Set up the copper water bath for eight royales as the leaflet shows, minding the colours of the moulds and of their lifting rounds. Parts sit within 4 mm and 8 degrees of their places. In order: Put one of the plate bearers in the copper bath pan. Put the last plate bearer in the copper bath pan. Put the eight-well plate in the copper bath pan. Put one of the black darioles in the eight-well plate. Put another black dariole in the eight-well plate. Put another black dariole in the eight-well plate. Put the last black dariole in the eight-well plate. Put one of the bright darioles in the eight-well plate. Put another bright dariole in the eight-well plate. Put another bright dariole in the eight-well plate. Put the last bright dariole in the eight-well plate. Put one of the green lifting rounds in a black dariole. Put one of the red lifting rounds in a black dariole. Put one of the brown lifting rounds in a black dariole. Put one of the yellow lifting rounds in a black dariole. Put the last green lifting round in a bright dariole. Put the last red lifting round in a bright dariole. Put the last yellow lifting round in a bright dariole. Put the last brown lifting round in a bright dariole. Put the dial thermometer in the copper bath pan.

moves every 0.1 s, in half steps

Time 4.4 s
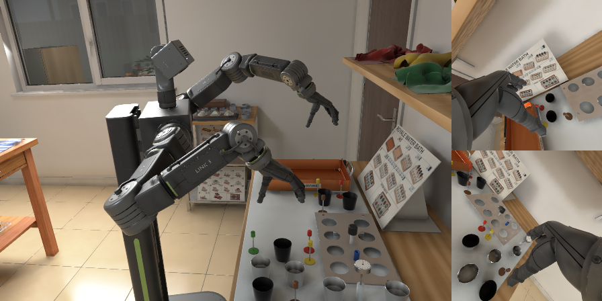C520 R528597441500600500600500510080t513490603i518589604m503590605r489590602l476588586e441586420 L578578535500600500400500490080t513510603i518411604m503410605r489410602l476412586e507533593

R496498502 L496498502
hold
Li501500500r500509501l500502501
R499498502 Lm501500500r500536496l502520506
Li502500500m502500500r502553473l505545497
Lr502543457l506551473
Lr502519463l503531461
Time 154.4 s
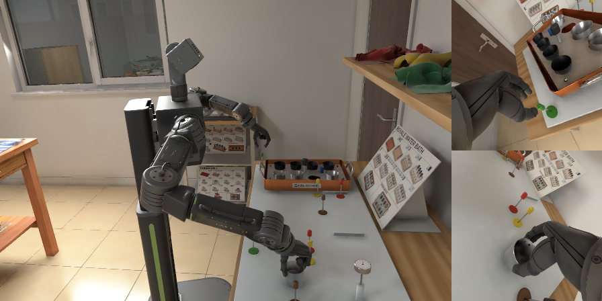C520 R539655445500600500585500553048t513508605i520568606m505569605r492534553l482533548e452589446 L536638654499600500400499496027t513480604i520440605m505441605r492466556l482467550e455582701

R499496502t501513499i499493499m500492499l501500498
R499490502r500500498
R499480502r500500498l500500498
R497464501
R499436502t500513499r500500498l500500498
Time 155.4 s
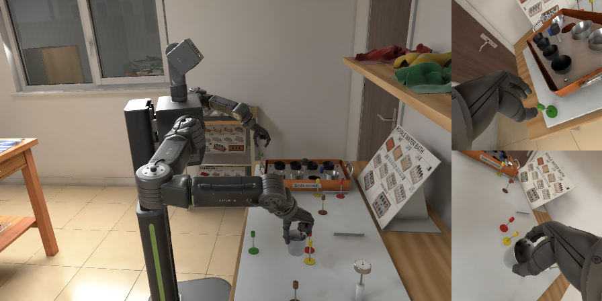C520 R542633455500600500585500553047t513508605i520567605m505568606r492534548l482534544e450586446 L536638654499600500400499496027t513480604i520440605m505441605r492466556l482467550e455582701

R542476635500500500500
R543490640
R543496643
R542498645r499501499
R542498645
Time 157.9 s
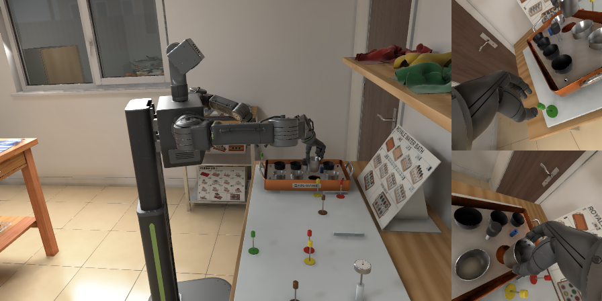C520 R587636593499600500585501553047t513508605i520567605m505568606r491535547l482535543e540576509 L536638655500600500400500496027t513480604i520440605m505441605r492466556l482467550e455582702

R511550529
R506532506
R502516497
hold
hold
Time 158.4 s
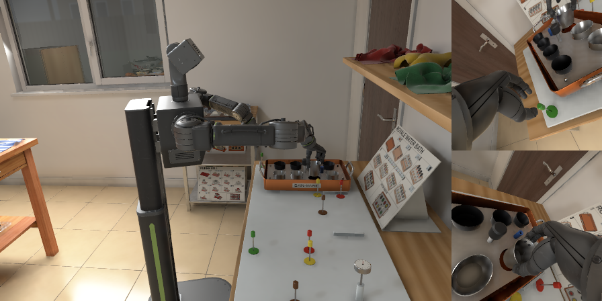C520 R588642595500600500585500553047t513508605i520567605m505568606r491535547l482535543e541580514 L536638654500600500400500496027t513480604i520440605m505441605r492466556l482467550e455582702

hold
hold
hold
Rt499513499i500494500r500501500
hold
hold
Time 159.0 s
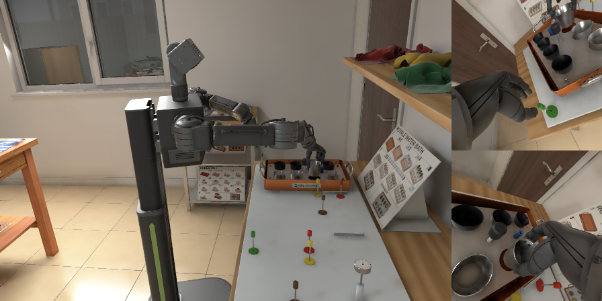C520 R588642595500600500585500553047t512508605i520567606m505568606r491536547l482535543e541580514 L536638654500600500400500496027t513480604i520440605m505441605r492466556l482467550e455582702

R499498494
hold
hold
hold
hold
R498506499t501511499i499495499m500494498 L498508499
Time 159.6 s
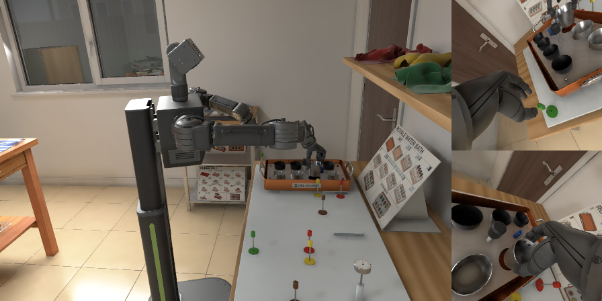C520 R588642595500600500585500553047t511508605i520567606m505568606r491536547l482535543e541580514 L536638654500600500400500496027t513480604i520440605m505441605r492466556l482467550e455582702

R498518499501500498500 L497522501500502500500
R497538501t502510499i500496499 L497542501
R500554500m500495500 L497556501t500498500i500503500m500502500
R498556499t501509500 L497556501t500496500i500505500m500505500
R498546499t500507500i499497500m500496500 L498544499i500505500
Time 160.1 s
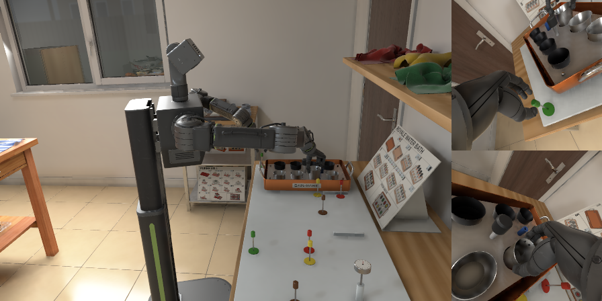C520 R589649595500600500585500553048t513508604i521567605m505568606r491536547l482535543e540584515 L536646655499600500400499497023t513479604i520442605m505443605r492466556l482467550e456584701

R497532498t500502500i500499500m500499499 L497528498t500497500i500505500m500505500
R498520499t500499500i500501500m500500499 Lt500497500i500505500m500505500
Rt500499500i500501500m500501499 Lt500497500i500505500m500505500
Rt500498500i500502500m500502500 Lt500497500i500505500m500505500
Rt500498500i500503500m500503500 Lt500497500i500505500m500505500
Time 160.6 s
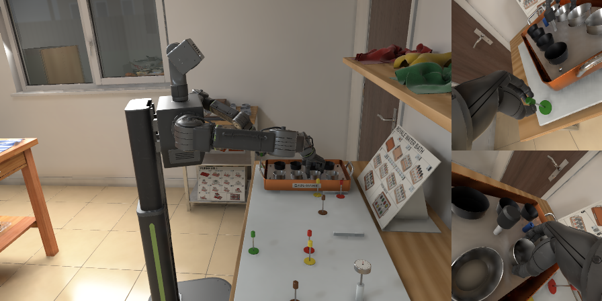C520 R589654596500600500585500553051t513505605i520569605m505570605r491536547l482535543e540587516 L536650655499600500400499497011t513474604i520450605m505451605r492466556l482467550e456585701

R498496496t500495500i500507500m500506500r500499501l500500501 Lt500496500i500506500m500505500
R498486496i500508500m500507500l500500502 Lt500501500i500506500m500505500
R498468496r500499505l500499503 Lt500497499i499502499m500501499
R495440489t500499500r500499504l500499503e503462488 Lt501491497i498503498m500502498r500500498l500500498
R492418476 Li499501498
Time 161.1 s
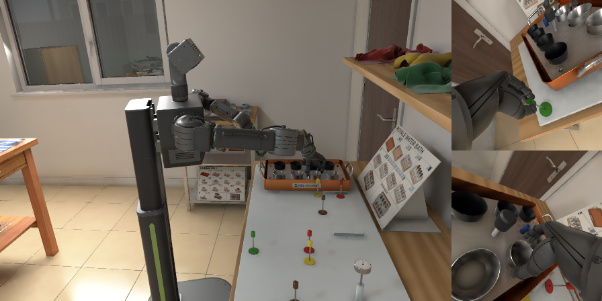C520 R588650595500600500585499553064t512501605i520578605m506577605r491534551l481534546e540585515 L536650655499600500400499497008t513474604i520453606m505454605r492466555l482467550e456585701

R484422441r500500502l501498503 Lt501490498i499504499m500503499r500500497
R473442404t500503500i499496500m500497500r500500504l501499504 Lt500492498l500500498
R465466377t500508500i499491500m500491500e474474378 Li499506498m500504498r500500498
R460484362t500512500i500487500m500488500e459482371 Lr500500498l501500498
R460494359t500511500i500488500m500488500e451486373 L499496497
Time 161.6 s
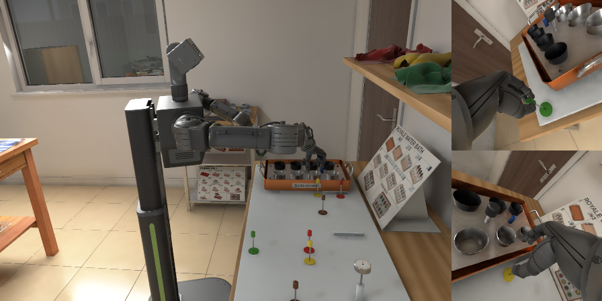C520 R584639578501600501585499553049t513508605i520569605m506570605r491534555l482533550e537577496 L536650655499600500400499497006t513473604i520453606m505454605r492466552l482467547e456584701

R459498357t500511500i500495500m500490500e441492373 L498490499r500500498l500499498
R459498357t500504500i500495500m500495500e430492378 L498482499
R458498355t500503500m500497500e423494385 L498470499
R458500355t500500499i500499500m500499500 L499446497t501492498i499504499r500499499l500499499
R458500355t500506499i500498500m500497500r500500499l500500499 L503422495
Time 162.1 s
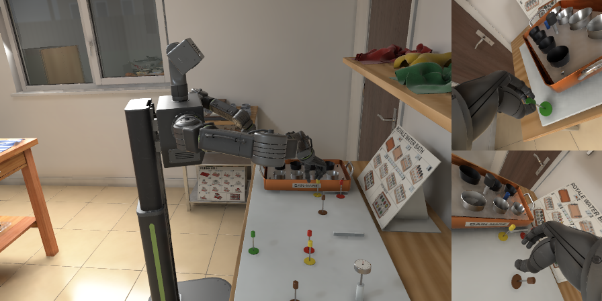C520 R576639550501600501585499553031t513517604i520561605m505560605r491534556l482533550e523576471 L536645655499600500400499497007t513473604i521453606m505454605r492466550l482466545e455583701

R459500357t500502500i500499500m500499500r500499500 L518404483
R459500357t500502500m500499500 L536400469
R459500357t500506499i500496499m500497499r500500498l500500499 L561420449r500499499
R459500357t500500501i500499500m500501500r500501500l500500501 L582448432
R459500357i500501500r500500501 L596476422
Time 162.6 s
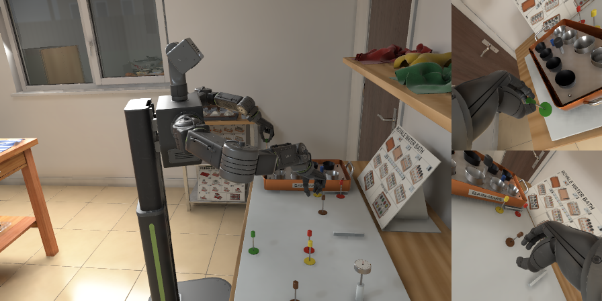C520 R568639521501600501585499553023t513522604i520558605m505557605r492534554l482533549e501577453 L544629648499600500400499497007t513473604i521453606m505454605r492465548l482465544e466582700

R459498357t500497501 L602492417
R458498358 L603500415499500497500e630510443
R458498358 L600504416
R460498367 L594506421
R465498377e417514490 L583508431
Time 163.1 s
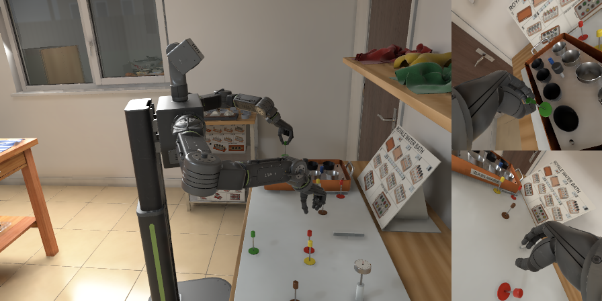C520 R561638493501600501585499553028t513519605i520560605m505560605r492534556l482533550e477580445 L565628632499600500400499497007t513473604i521453606m505454605r492465548l482465544e491584689

R471498403 L561514449
R480498433 L537518470
R486500464 L518516488
hold
hold
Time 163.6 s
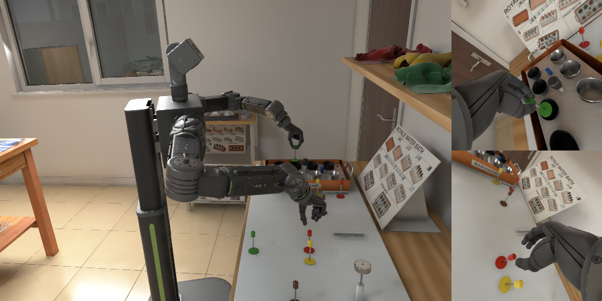C520 R557639479500600501585499553028t513519605i520560605m505560605r492534556l482533550e468581444 L573631625500600500400500497007t513473604i521453606m505454605r492465548l482465544e500586682

hold
L497500501
hold
Lt502492498i498505498m500503499
hold
hold
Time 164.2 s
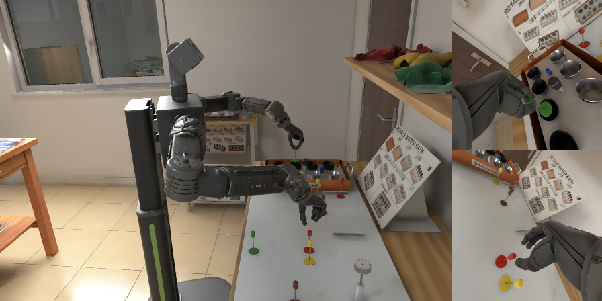C520 R557639479500600500585500553028t513519605i520560605m505560605r492533556l482533550e468581444 L573631625500600500400500497007t513473604i520453606m505454605r492465548l482465544e500586682

hold
hold
R498498503 L498500506
R497498505
hold
